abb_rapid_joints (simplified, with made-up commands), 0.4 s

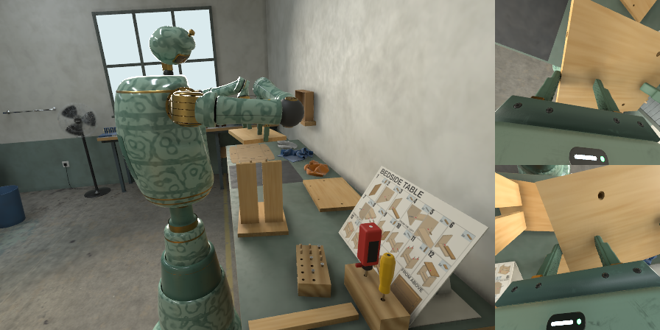R joints 84 26 -76 111 121 -108 124, 397 -29 1163, 3 23 -97, 10 97 23, 62. L joints 82 49 -72 112 131 -110 -88, 417 177 1166, -3 -24 -97, -9 -97 24, 63. Torso joints 462. Base. Camera -158 -1101 1443, 38 87 -32, 90 -42 -7
T_ROB_R: MoveAbsJ [84.3,26.1,-76.1,110.6,120.7,-107.8,123.6], v10, fine, tool0;
T_ROB_R: g_MoveTo 62.3;
T_ROB_L: MoveAbsJ [81.7,49.0,-71.5,111.6,131.0,-110.4,-87.7], v10, fine, tool0;
T_ROB_L: g_MoveTo 62.7;
Set_torso [462.1];
Set_base [0.0,0.0,0.0];

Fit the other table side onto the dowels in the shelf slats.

T_ROB_R: MoveAbsJ [83.3,25.4,-75.0,110.6,119.6,-106.2,122.8], v400, fine, tool0;
T_ROB_R: g_MoveTo 59.1;
T_ROB_L: MoveAbsJ [80.5,49.0,-70.3,112.0,130.7,-108.1,-88.6], v400, fine, tool0;
T_ROB_L: g_MoveTo 60.2;
Set_base [-53.6,-47.7,-12.5];
